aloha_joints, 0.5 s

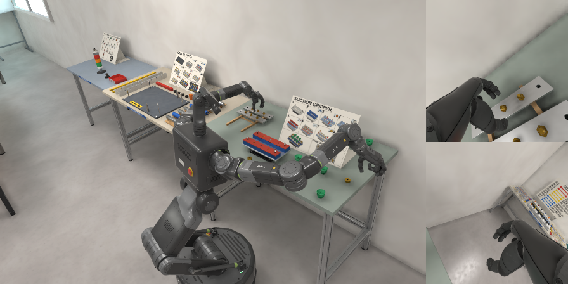R joints 132 68 -111 70 68 -84 52, 523 -608 1072, 0 0 -100, 60 -80 0, 46, tips 15 16 124, 23 77 125, 6 78 126, -10 40 66, -22 39 60. L joints 95 42 -89 48 77 -55 20, 706 418 904, 0 0 -100, -99 -17 0, 54, tips 15 -12 125, 24 -81 126, 7 -81 126, -10 -40 66, -22 -39 59. Torso joints 226. Base. Camera -577 -1288 2066, 39 74 -55, 85 -52 -11
[1.664, 0.735, -1.545, 0.841, 1.352, -0.962, 0.342, 0.56, 0.015, -0.012, 0.125, 0.024, -0.081, 0.126, 0.007, -0.081, 0.126, -0.010, -0.040, 0.066, -0.022, -0.039, 0.059, 2.310, 1.183, -1.935, 1.230, 1.195, -1.470, 0.904, 0.48, 0.015, 0.016, 0.124, 0.023, 0.077, 0.125, 0.006, 0.078, 0.126, -0.010, 0.040, 0.066, -0.022, 0.039, 0.060, 0.226, 0.000, 0.000, 0.000]

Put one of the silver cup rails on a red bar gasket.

[1.611, 0.731, -1.540, 0.836, 1.337, -0.914, 0.354, 0.56, 0.015, -0.012, 0.125, 0.024, -0.082, 0.126, 0.007, -0.081, 0.126, -0.010, -0.040, 0.065, -0.021, -0.039, 0.059, 2.310, 1.184, -1.935, 1.230, 1.195, -1.470, 0.904, 0.48, 0.015, 0.016, 0.124, 0.023, 0.077, 0.125, 0.006, 0.078, 0.126, -0.010, 0.040, 0.065, -0.021, 0.039, 0.060, 0.226, 0.000, 0.000, 0.000]
